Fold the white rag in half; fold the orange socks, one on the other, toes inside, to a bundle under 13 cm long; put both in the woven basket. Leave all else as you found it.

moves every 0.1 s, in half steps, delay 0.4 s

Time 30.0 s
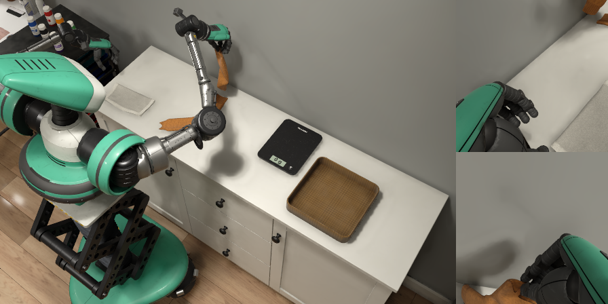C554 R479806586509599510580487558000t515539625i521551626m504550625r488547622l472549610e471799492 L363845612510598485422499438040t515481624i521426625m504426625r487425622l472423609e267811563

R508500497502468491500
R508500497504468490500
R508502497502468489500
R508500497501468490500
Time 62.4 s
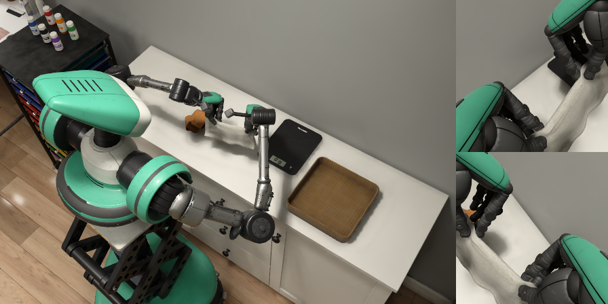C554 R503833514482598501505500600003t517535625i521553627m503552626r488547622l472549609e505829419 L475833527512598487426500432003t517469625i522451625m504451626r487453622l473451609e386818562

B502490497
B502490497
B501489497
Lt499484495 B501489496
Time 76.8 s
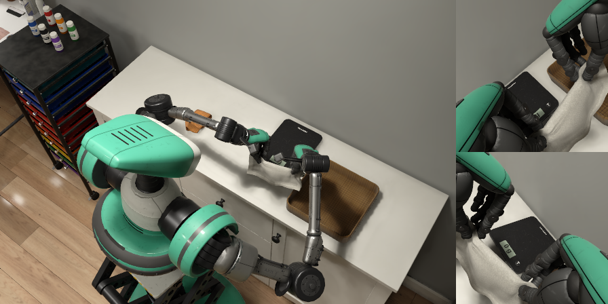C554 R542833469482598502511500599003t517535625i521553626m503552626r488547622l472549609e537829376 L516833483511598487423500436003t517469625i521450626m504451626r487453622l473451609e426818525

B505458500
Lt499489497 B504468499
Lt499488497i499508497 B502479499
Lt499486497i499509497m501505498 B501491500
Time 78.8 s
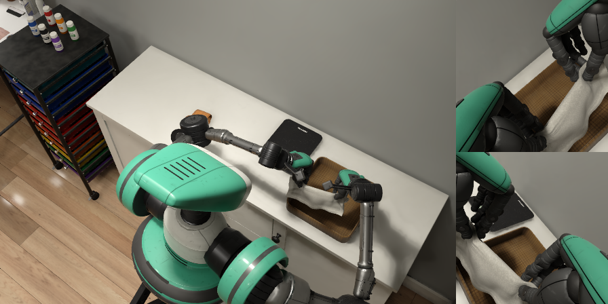C554 R571833447482598502512500599003t517535625i521553626m503552626r488547622l472549609e568829351 L545833461511598486422500437002t516469625i521451625m503452627r487453622l473451609e458818501

R522584519 L514582525
R527578535 L522576539e483516498
R534572544 L529570548e490510500
R539564548 L533562553
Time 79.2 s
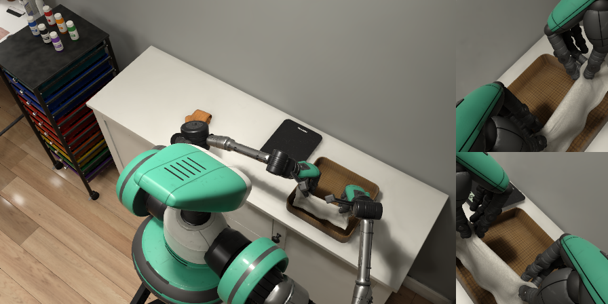C554 R577850442482598504524500597003t516535625i521553626m503552626r488547622l472549609e563832340 L552850459509598485415500447002t517468625i521450625m503452626r487453622l473451609e456825499

R537560548 L532556551
R530544540 L526542541
R522530526 L518530529
R513516513 L508514517
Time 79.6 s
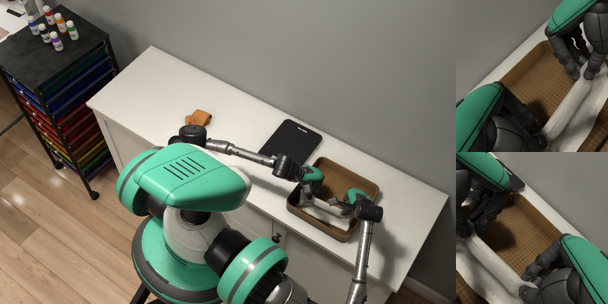C554 R582864449482598504524500597003t516535625i521553626m503552626r488547622l472549609e562837345 L557864467509598485415500447002t517468625i521450625m503452626r487453622l473451609e455828498

hold
hold
hold
hold
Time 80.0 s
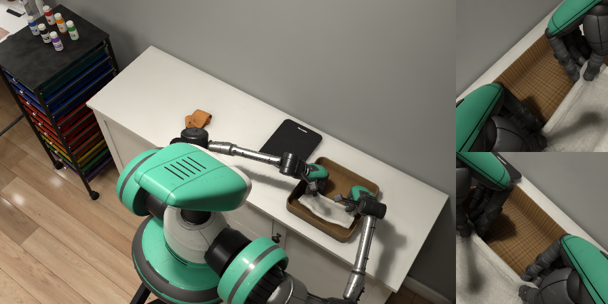C554 R587873456482598504524501597003t516535625i521553626m503552626r488547622l472549609e561840354 L562872474509598485415499447002t517468625i521450625m503452626r487453622l473451609e456830496

R503498498500500497500 L498500504503500500500
R503498498499500496500t500509497i499494498m501499498r499504500l499504500 L498498504504500502500t498494499i500498501m501494501r499490503l497491502
R503496498498500494500t499498499i500509501m501509500r499514501l498511501 L498498501505500504500t498519502i501471504m499468504r497465505l494471502
R504496499498500494500t499489500i500516500m500519501r499522500l500522500 L497498502505500504500t498537500i500453501m500453502r498449501l497455497
R500496500499500496500t499487500i500517500m500515500r500520501l500518500 L498496501504500502500t499543497i499452497m501455498r499454497l501460494
R498496501499500496500t499488500i500515499m500512499r501510499l501511499 L500496500504500502500i499470495r503473496l503476493
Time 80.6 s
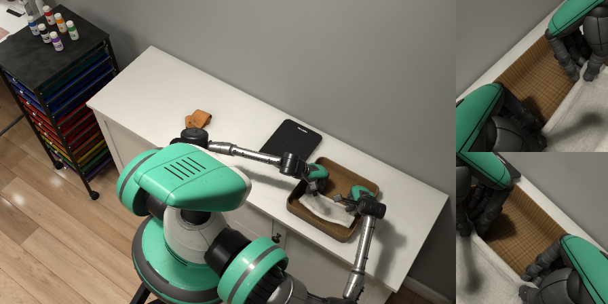C554 R587873457483598504524500597003t516535625i521553626m503552626r488547622l472549609e561841354 L562872475509599485415500447002t517468625i521450625m503452626r487453622l473451609e456830496

R500498500499500496500t500495500i500505499m500504499r501505499l501506499 L500496500504500502500i500487496m501485496r503487497l503487494
R500498500499500496500t500499500 L500496500504500502500l503493496
R500498500499500496500r500502500l501503500 L500498500504500502500t500502500i500497499
R500492500499500496500 L500492500504502502500
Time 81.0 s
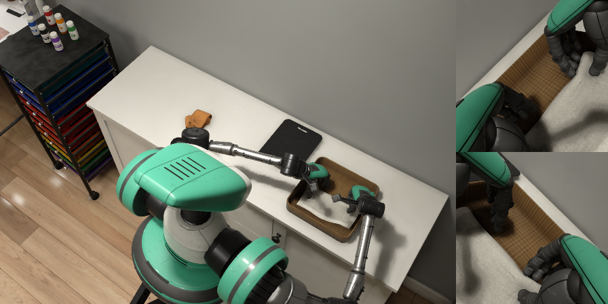C554 R588872456487599503524500597029t515525624i521569627m504569626r487569622l471569610e561840354 L562871475507599489416500447086t515504625i521402627m503404628r485401624l469405607e457829496

R502470499499502496500 L498468504502508503500
R505444496498506497500 L495440506501512502500
R510422493498510497500 L483422518502518499500e484462528
R511414484499510496500 L468422527502524499500
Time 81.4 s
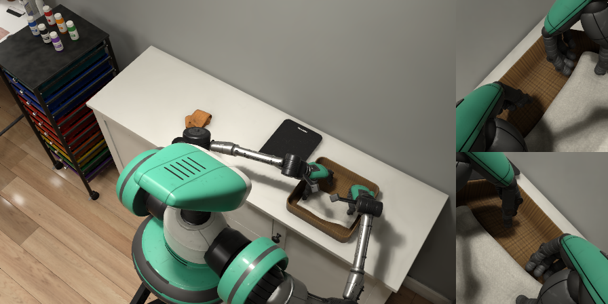C554 R589872456490599503524500597035t515522624i521572626m504572626r487572621l472573609e562840354 L562871475506599492415500447096t515512623i521398625m504394625r488393622l472396603e458829496

R517428459500512497500 L447450543503524500500
R523450432499512498500 L427484556501522502500
R525466415498512497500 L416502562500522500500
R526472409498510497500 L416504562500522500500
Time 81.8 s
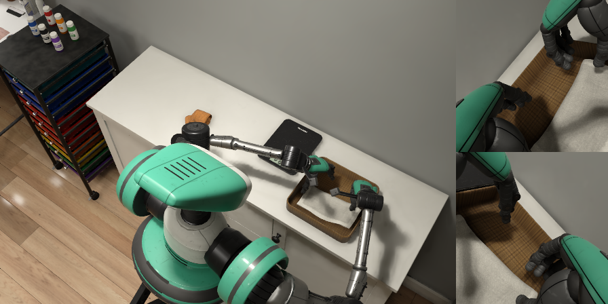C554 R590862455493600502528500596034t515522624i521571626m504572626r487572622l472574609e564837355 L560860477504600493411500454096t515512623i521395624m504394625r488393622l472396602e457824500

R526476409499510498500 L416508562501522502500e401480518
R528478408499512498500 L418508563503520500500
R528478408498512497500e479460423 L418506563502520499500
R527476411498510497500e471474436 L418506563500522500500
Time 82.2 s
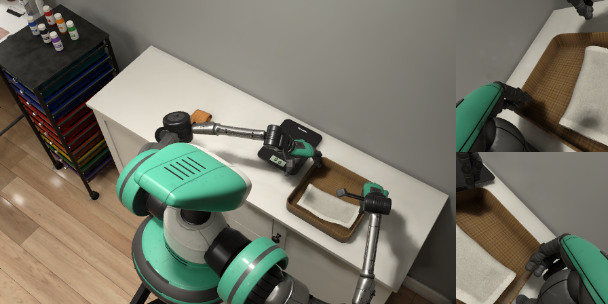C554 R594850443496600502536500593034t515522624i521571626m504572626r487572622l472574609e566831344 L546854488503600494405501470096t515512623i521395624m504394625r488393622l472396602e440820507

R523478419497508500500e469494453 L416506565501522502500
R520482431497508500500 L416506565501520502500
R512494460 L418508563501520502500
R505498486 L419506565503522500500
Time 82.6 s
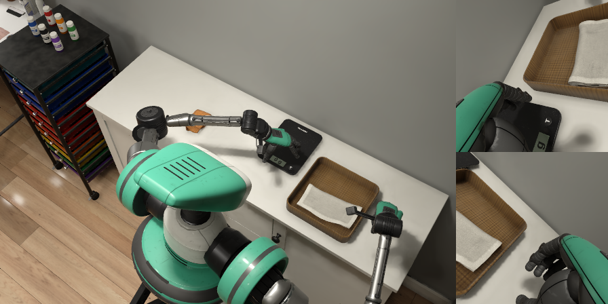C554 R600844423499600501544499590034t515522624i521571626m504572626r487572622l472574609e562822326 L528856502503600495401502486096t515512623i521395624m504394625r488393622l472396602e419816509

L419508565503522500500
L418508563501522502500
L416508562501522502500
L416506562503522500500
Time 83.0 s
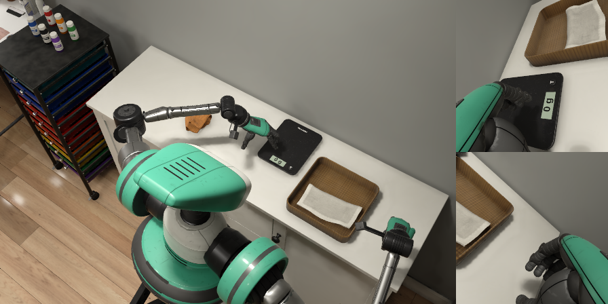C554 R604840410500600501548500588034t515522624i521571626m504572626r487572622l472574609e556823319 L510857515502600496400502501096t515512623i521395624m504394625r488393622l472396602e402810507

L418506563503522500500
L418506563501522502500
L418506563501522502500
L418508563503522500500
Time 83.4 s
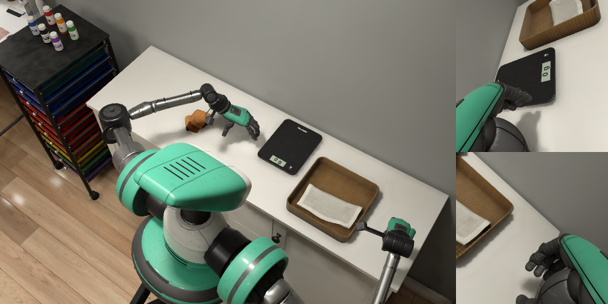C554 R604840409500600500548500588034t515522624i521571626m504572626r487572622l472574609e556823319 L489859531501600497402501520096t515512623i521395624m504394625r488393622l472396602e390805503

L418508563503522500500
L419506562501520502500e515502509
L430506554501518502500
L446504541503514500500
